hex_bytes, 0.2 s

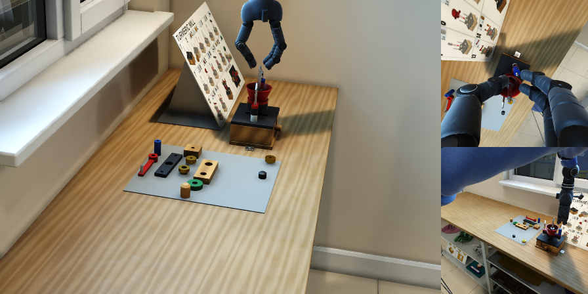R 144 603 1872, 5 100 1, 99 -5 14, 20, tips 0 -22 177, 15 21 178, -15 21 178. Base. Camera 814, 2 42 91, 100 -6 0

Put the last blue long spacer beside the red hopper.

7486C36A38107F28C6DD2800800800800800800800800800800800800
